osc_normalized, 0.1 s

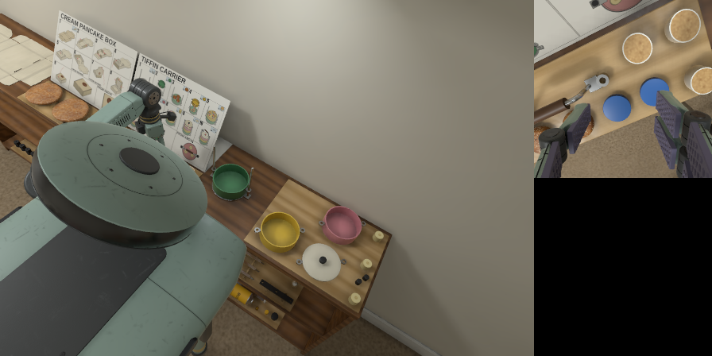R 492 362 121, 0 -1 -100, -42 -91 1, 62. Base. Camera -34 -275 1037, 57 21 -79, 52 -84 15

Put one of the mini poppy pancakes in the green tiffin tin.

[-0.030, 0.130, -0.029, 0.000, 0.002, 0.082, -0.04, 0.000, 0.000, 0.000]
